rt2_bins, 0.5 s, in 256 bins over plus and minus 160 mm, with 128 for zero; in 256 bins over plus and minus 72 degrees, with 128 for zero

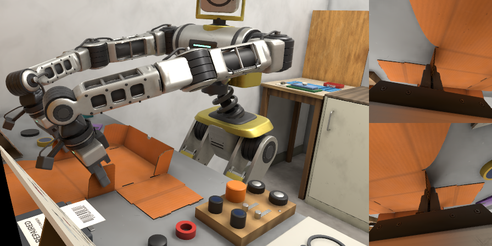R 512 -124 38, -42 9 -90, -6 -100 -7, 2. L 527 111 39, -42 -4 -91, -6 -100 7, 2. Base. Camera 850 695 391, -67 -68 -30, -73 69 5

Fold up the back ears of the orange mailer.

0 121 125 134 140 104 129 255 122 133 134 114 106 127 255 128 128 128
